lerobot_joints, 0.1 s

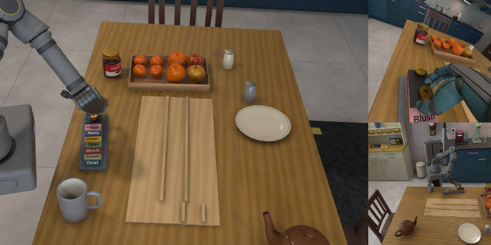R joints -73 56 -55 131 -58 -68 76, 358 219 71, -25 26 -93, 72 69 0, 37, tips 12 15 104, 21 64 105, 5 64 105. Torso joints 562. Base. Camera 292 -963 1027, 23 73 -64, 96 -26 5
{"j1.pos": -72.8, "j2.pos": 55.8, "j3.pos": -54.7, "j4.pos": 130.6, "j5.pos": -57.8, "j6.pos": -68.2, "j7.pos": 75.9, "grip.pos": 45, "thumb_x.pos": 12.1, "thumb_y.pos": 14.8, "thumb_z.pos": 104.1, "index_x.pos": 20.6, "index_y.pos": 64.0, "index_z.pos": 105.4, "middle_x.pos": 5.3, "middle_y.pos": 63.9, "middle_z.pos": 105.2, "t1.pos": 562.3, "forward.pos": 0.0, "left.pos": 0.0, "turn_left.pos": 0.0}

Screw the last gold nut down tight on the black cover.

{"j1.pos": -73.0, "j2.pos": 58.7, "j3.pos": -59.8, "j4.pos": 122.4, "j5.pos": -72.4, "j6.pos": -76.3, "j7.pos": 63.9, "grip.pos": 45, "thumb_x.pos": 12.3, "thumb_y.pos": 14.4, "thumb_z.pos": 104.1, "index_x.pos": 20.6, "index_y.pos": 63.3, "index_z.pos": 105.4, "middle_x.pos": 5.3, "middle_y.pos": 63.3, "middle_z.pos": 105.1, "t1.pos": 562.8, "forward.pos": 0.0, "left.pos": 0.1, "turn_left.pos": 0.0}
